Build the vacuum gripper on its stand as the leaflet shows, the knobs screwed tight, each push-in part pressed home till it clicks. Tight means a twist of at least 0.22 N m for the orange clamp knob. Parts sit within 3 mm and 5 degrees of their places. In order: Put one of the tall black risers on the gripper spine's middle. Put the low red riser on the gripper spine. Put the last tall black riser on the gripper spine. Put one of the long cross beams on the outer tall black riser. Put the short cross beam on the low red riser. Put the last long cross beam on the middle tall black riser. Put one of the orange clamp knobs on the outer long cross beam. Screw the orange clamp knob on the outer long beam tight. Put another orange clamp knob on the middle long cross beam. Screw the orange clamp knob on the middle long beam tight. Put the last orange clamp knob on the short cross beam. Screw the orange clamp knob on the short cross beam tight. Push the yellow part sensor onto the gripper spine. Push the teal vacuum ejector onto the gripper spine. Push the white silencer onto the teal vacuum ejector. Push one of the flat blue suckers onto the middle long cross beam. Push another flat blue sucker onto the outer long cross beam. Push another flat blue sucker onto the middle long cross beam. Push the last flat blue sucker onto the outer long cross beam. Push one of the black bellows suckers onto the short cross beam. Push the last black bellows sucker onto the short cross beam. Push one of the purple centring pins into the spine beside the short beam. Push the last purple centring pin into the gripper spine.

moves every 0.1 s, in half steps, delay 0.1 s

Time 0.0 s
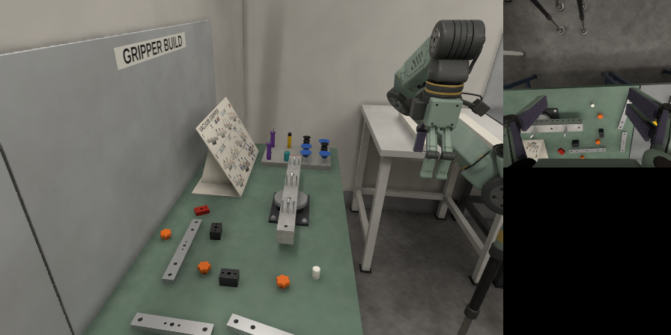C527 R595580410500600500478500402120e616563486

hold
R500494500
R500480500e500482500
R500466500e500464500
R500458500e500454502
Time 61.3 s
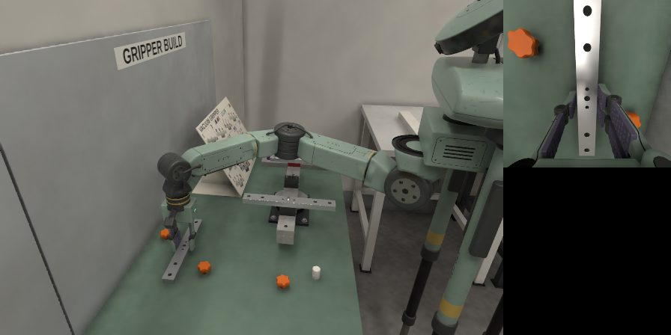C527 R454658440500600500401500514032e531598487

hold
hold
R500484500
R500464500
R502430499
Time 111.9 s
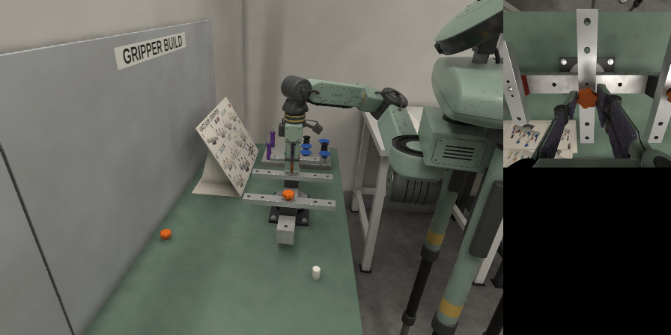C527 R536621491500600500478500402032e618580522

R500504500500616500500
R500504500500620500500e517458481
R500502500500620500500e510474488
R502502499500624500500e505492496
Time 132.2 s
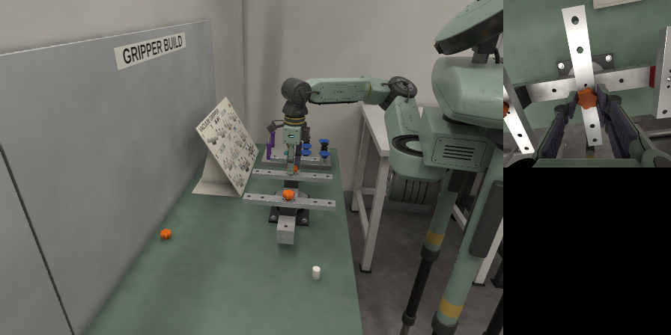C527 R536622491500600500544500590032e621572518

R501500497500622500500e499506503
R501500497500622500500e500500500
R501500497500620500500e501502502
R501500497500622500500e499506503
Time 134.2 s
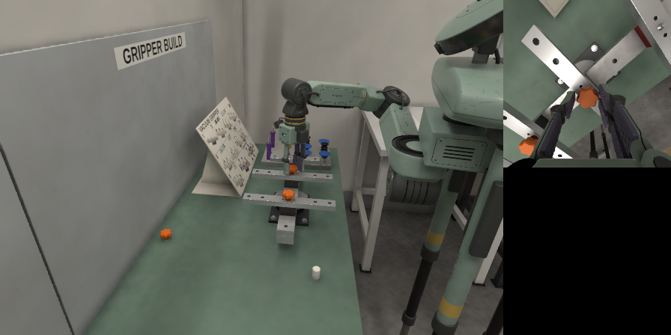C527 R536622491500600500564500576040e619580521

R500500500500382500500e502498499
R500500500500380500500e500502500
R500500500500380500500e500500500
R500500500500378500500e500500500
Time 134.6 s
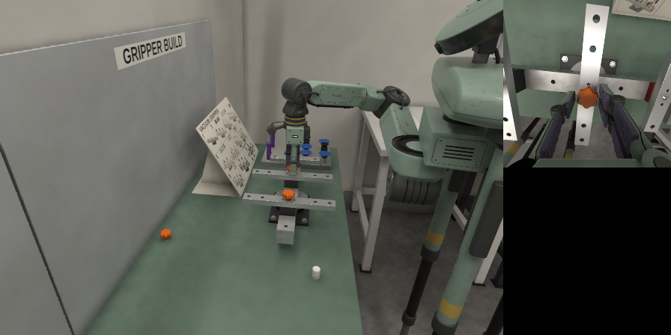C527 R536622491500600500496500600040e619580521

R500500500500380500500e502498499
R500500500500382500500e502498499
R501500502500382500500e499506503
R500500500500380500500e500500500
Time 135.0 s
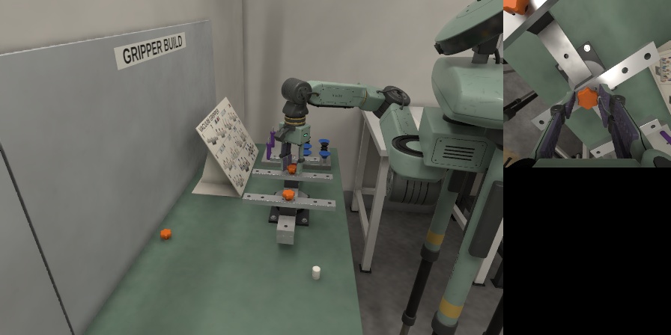C527 R536622491500600500422500563040e619580521

R500500500500378500500e499496498
R500500500500380500500e500500500
R498500501500378500500e500498500
R498500501500380500500e494506502
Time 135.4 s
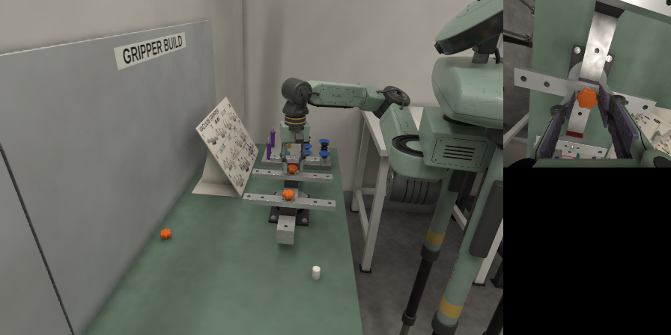C527 R536622491500600500404500471040e619580522

R500500500500380500500e500500500
R500500500500378500500e501494497
R500500500500380500500e500500500
R500500500500388500485
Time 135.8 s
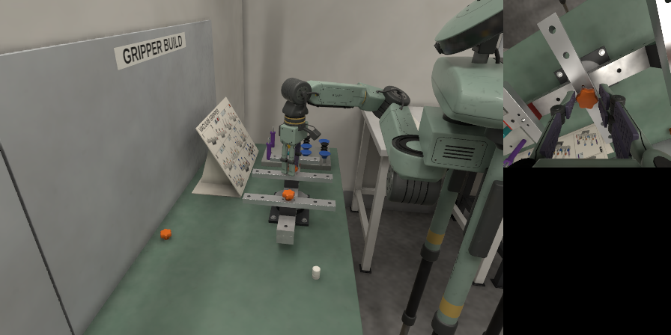C527 R536622491500600500459500409040e619580522

R500500500500428500500
R500502500
hold
hold
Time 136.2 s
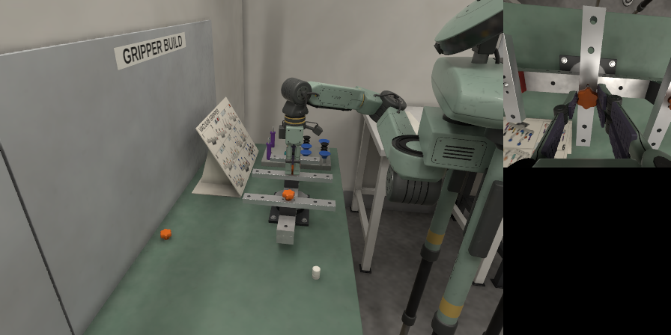C527 R536622491500600500490500401033e617584523

hold
hold
R499502498500548500490e509472490
R499502498500596500500
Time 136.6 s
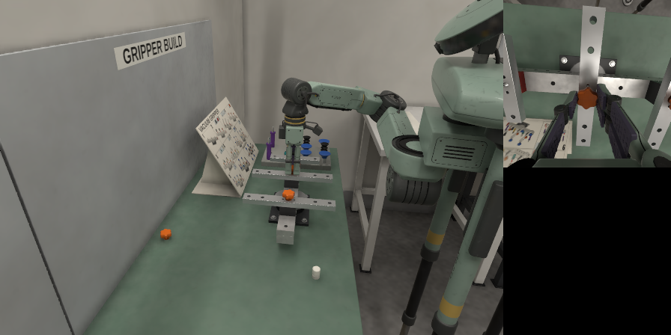C527 R536622491500600500478500402032e618582522

R500502500500620500500
R500502500500622500500
R500502500500622500500e511464483
R500502500500624500500e504488494
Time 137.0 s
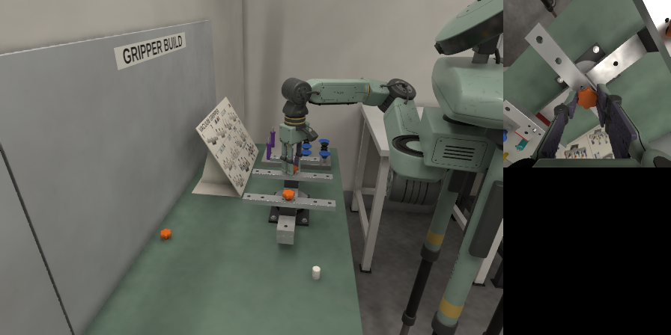C527 R536622491500600500418500443032e621574519

R500502500500626500500e502496499
R500502500500624500500e501502502
R502502499500622500500e499506503
R502502499500624500500e501498497
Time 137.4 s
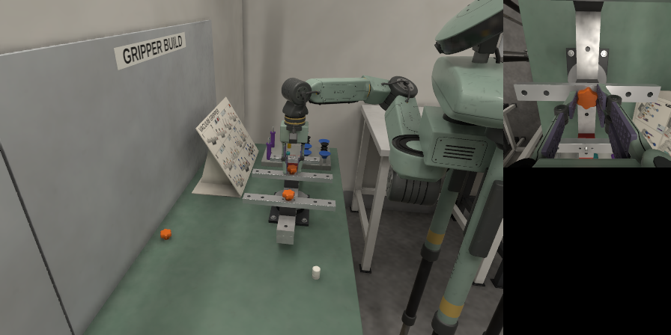C527 R536622491500600500404500527032e622571518

R502502499500624500500e502498499
R502502499500620500500e501504502
R502502499500624500500e500500500
R502500499500622500500e500500500
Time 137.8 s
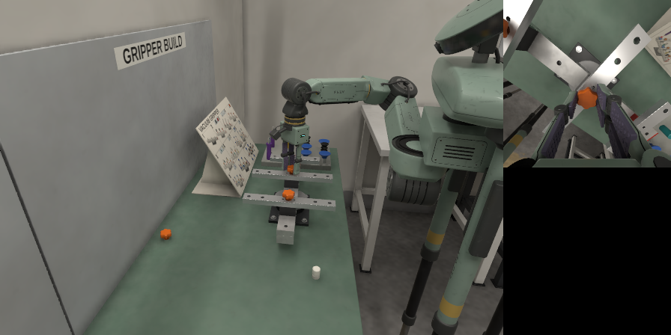C527 R536622491500600500459500591032e621572518

R502500499500624500500e499506503
R502500499500622500500e501506502
R501500497500620500500e500500500
R501500497500624500500e499504503
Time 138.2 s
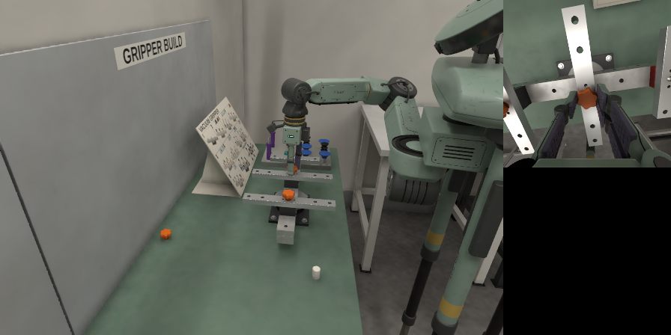C527 R536622491500600500543500590032e621572518

R501500497500624500500e501496497
R501500497500622500500e503494497
R501500497500622500500e501502502
R501500497500622500500e499504503
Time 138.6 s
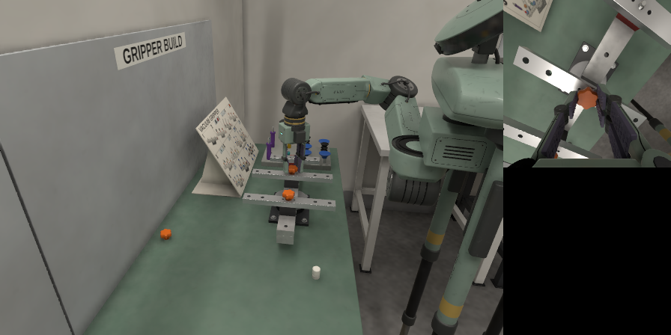C527 R536622491500600500599500514032e621571518

R501500497500622500500e500500500
R501500497500614500500e503494497
R501500497500578500500
R501500497498534501500
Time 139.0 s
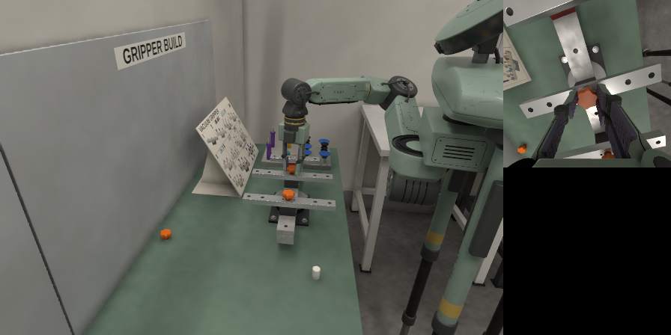C527 R536622491500600500584500445032e621571517

hold
hold
R502500499499530498500e499496498
R502500499499552498500e496510506
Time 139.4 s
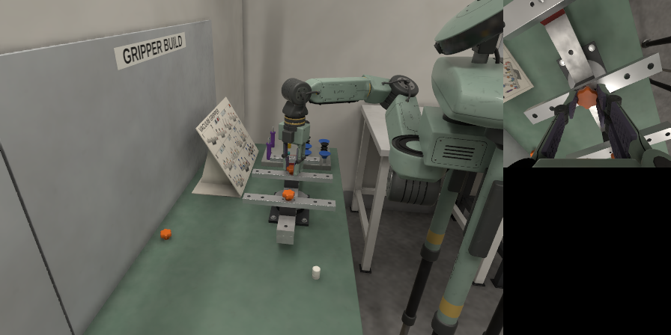C527 R536622491500600500578500437032e622570517

R502500499500544500500
R501498497e499508504
hold
hold
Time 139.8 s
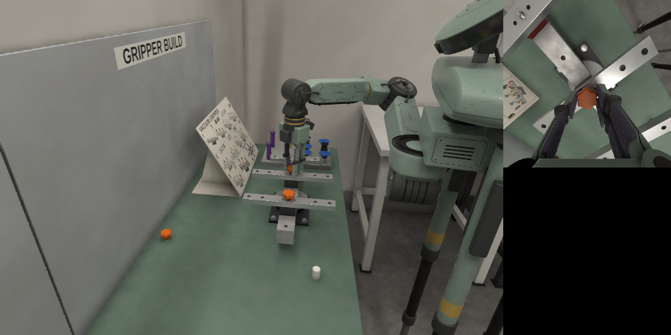C527 R536622491500600500565500424032e621572518

R501498497500502500515
hold
hold
hold
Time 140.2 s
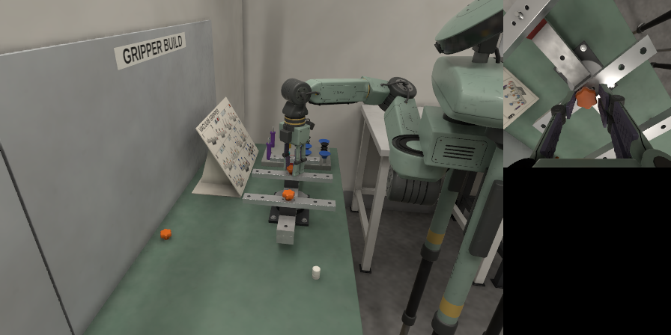C527 R536622491500600500565500424042e621572518

hold
hold
R500496500
R500482500
R497466499
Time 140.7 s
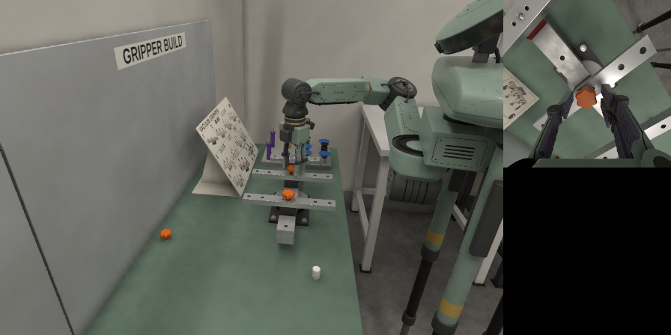C527 R536622491500600500565500424047e621571518

R488448496500498500500
R471440489500494500505e460488500
R439460477500486500500e421496505
R407488466500478500500e391498505
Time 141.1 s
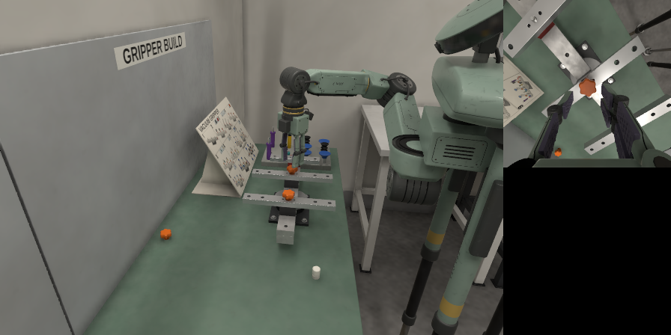C527 R532611489500600500567500425050e613569518

R386516456500472500500
R381530454500470500500
R381538454500470500500
R379540454501472502500
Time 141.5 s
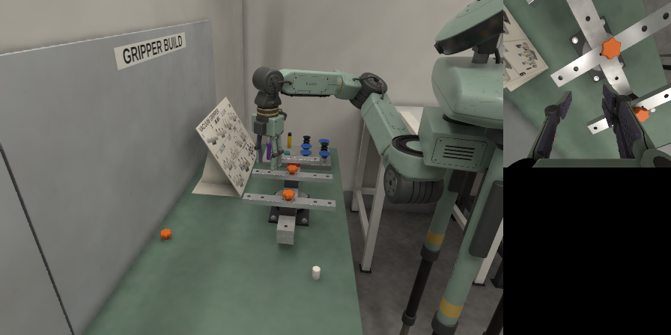C527 R509614481501600499580499440052e587569516

R377540453501472504500
R379540454501472504500e383532464
R381540454501470502500
R379542452501470502500
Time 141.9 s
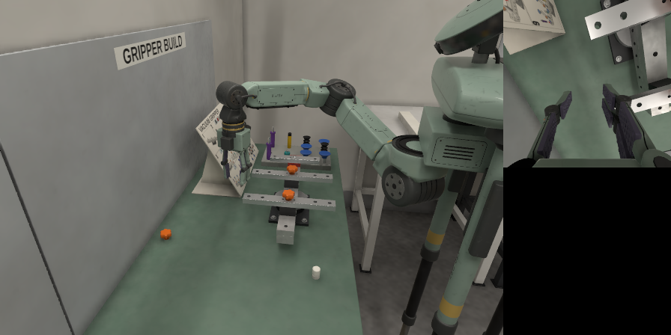C527 R487621473501600500589499454052e568573511

R379542452501470502500
R379544452499472504500
R379548454499472504500
R384554455501472504500
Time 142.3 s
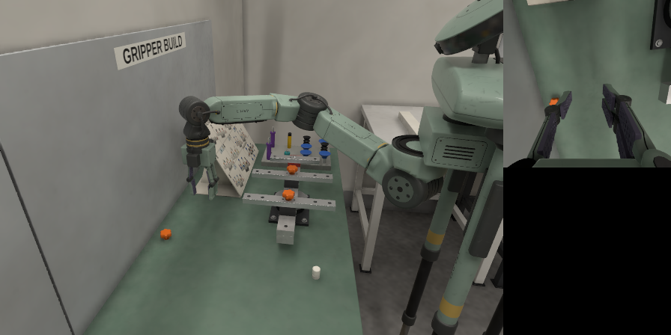C527 R460630462501600499597499476052e540582493

R396556459501474502500
R411558466501478504500
R437560478501486504500
R461558486501490504500
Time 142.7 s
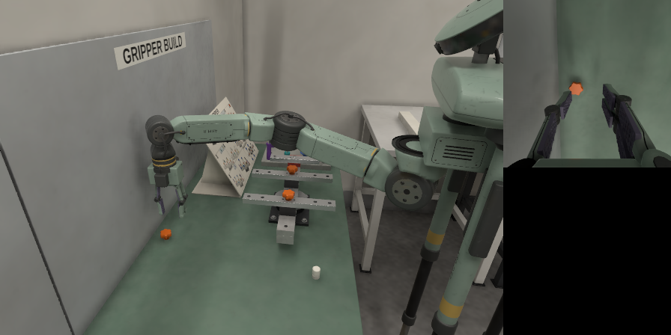C527 R440641454501600499600499493052e526590475

R481546494
R493532498
R499516503
hold
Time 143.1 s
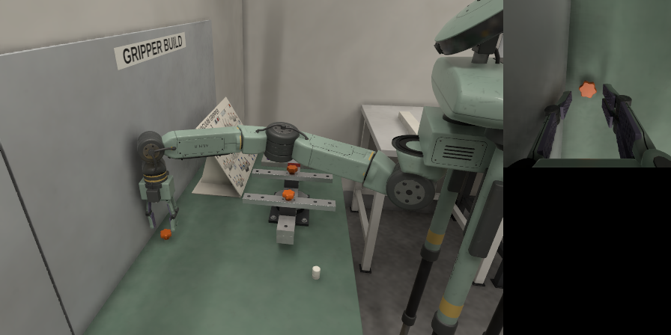C527 R436649453500600500600500496052e524593473

hold
hold
R501510502
R501520504
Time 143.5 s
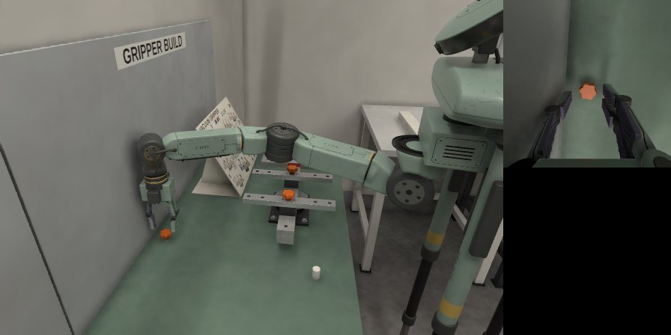C527 R436650453500600500600500496052e524594474

R501528504
R501530502
R502524499
R502518499
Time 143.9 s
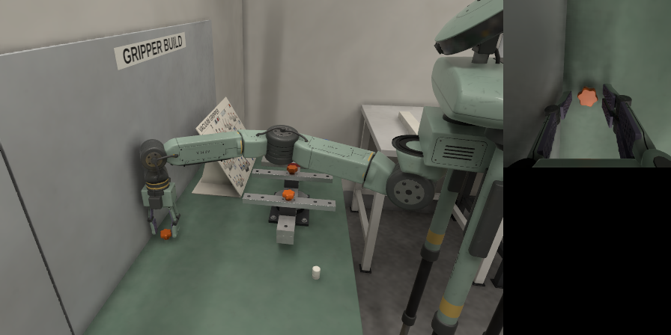C527 R437656454500600500600500496052e525597475

hold
hold
hold
R500500500500500500468
hold
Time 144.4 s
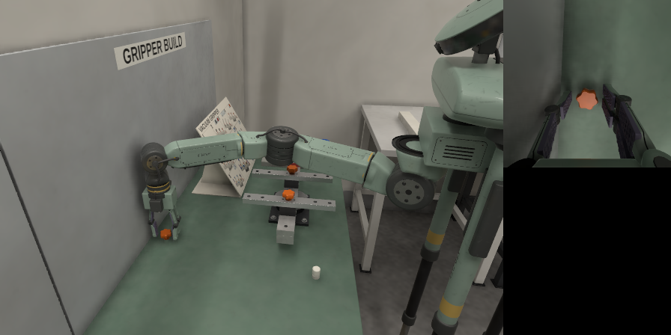C527 R437657454500600500600500496052e525597475

hold
hold
hold
hold
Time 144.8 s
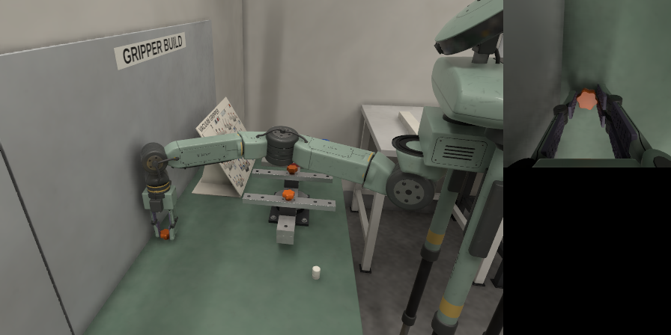C527 R437657454500600500600500496033e525597475

hold
hold
hold
hold
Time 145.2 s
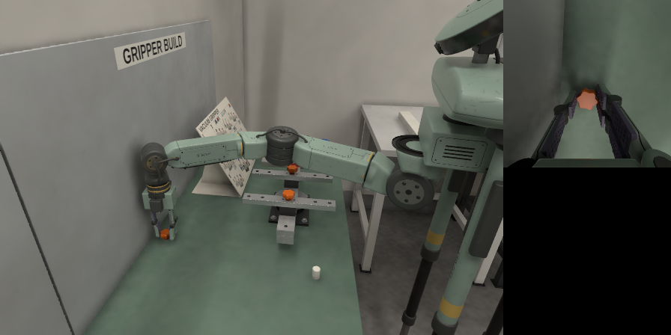C527 R437657454500600500600500496032e525597475

R500484500
R503464503500496500500
R517436513500478500500
R537420527500458500500
R561418544500434500500
